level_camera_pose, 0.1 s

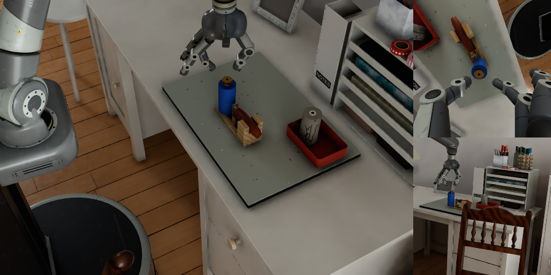R 30 852 1060, 0 100 1, -100 0 3, 45, tips 0 -36 176, 30 106 170, 0 33 178, -30 109 169. Base. Camera 1051, -1 73 68, 100 2 0
R508713515500600501400500503045t500500500i500500500m500500500r500500500 B500500500

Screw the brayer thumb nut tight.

R501708513501600500401501486079t500483500i500516489m500517500r500512491
